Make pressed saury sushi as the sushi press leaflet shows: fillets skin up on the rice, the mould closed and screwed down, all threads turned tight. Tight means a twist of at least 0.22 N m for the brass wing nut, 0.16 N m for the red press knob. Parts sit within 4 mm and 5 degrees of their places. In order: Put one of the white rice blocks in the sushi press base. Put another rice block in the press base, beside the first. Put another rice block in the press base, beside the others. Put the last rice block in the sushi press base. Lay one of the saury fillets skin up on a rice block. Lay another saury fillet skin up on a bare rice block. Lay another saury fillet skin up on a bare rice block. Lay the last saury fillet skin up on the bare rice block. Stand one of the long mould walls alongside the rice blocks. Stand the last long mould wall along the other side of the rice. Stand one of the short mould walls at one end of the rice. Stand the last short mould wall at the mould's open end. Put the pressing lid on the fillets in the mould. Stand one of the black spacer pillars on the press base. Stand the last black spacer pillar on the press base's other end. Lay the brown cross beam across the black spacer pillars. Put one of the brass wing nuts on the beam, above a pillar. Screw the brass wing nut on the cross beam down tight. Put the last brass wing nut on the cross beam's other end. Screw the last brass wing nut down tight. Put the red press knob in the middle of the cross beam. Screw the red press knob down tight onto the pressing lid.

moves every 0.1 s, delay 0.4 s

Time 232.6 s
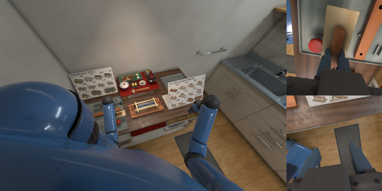C554 R593662332510595528595482527064e565649252 L439702340499600500470500596017e455655263 E524554

L558494506
L556494514
L551494525
L545494536
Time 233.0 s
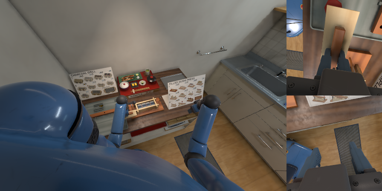C554 R593662332510595528595482527064e565649252 L465700340499600500470500596017e455655262 E524554

L538494545
L532496548500501500500
L526503546
L521511539
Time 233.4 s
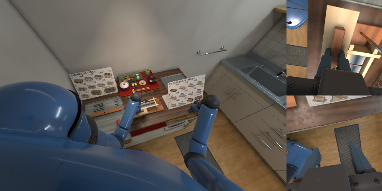C554 R593662332510595528595482527064e565649252 L488697346499600500470500596017e459655274 E524554

L512518523
L504521508
L500515501
hold
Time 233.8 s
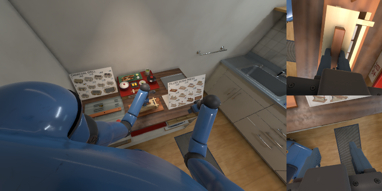C554 R593662332510595528595482527064e565649252 L503696366499600499471501596017e470649295 E524554

L500500499
hold
hold
L500500500500500499500
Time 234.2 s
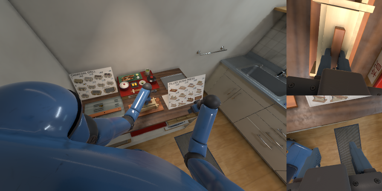C554 R593662332510595528595482527064e565649252 L506704372499600499471500596017e472646300 E524554

L499500500500499499500
L499502500
L500504500
L500505500
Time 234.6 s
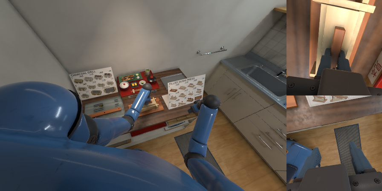C554 R593662332510595528595482527064e565649252 L506704372499600500471500596017e472646300 E524554

L500505500
L500505500
L500505500
L500505500
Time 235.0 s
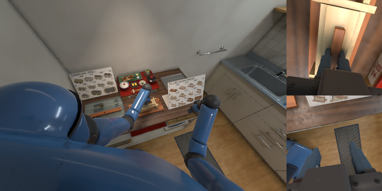C554 R593662332510595528595482527064e565649252 L506705372500600500470501595017e472646300 E524554

L500504499
L500502499
hold
hold
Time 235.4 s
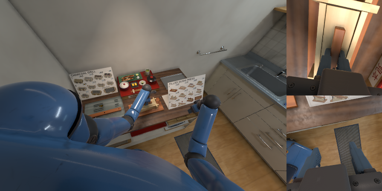C554 R593662332510595528595482527064e565649252 L506708372500600499470501596017e472646300 E524554

L500501500500500500513
hold
hold
hold
hold
